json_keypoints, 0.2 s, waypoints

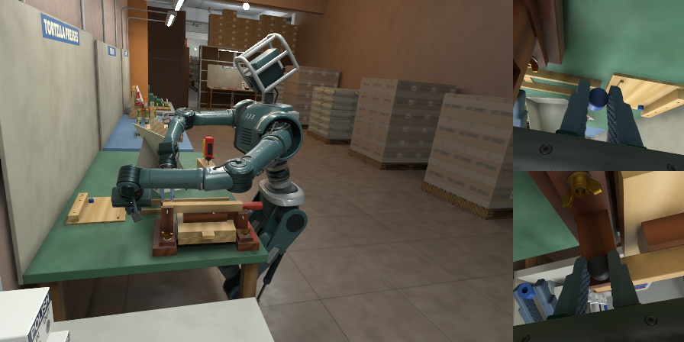R 447 221 924, 2 68 -74, -100 4 1, 21. L 553 276 920, 0 -66 -75, 100 -2 2, 19. Base. Camera 486 1336 1387, -29 -91 -29, -96 28 8
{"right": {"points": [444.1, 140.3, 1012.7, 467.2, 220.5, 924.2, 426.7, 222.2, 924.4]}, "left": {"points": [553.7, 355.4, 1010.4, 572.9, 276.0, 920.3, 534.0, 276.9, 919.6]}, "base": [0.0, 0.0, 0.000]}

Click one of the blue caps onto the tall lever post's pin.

{"right": {"points": [444.0, 140.6, 1012.0, 462.2, 220.7, 923.3, 431.4, 222.0, 923.5]}, "left": {"points": [523.0, 374.5, 1032.0, 540.8, 295.9, 941.3, 504.2, 296.8, 940.8]}, "base": [0.0, -0.1, 0.000]}
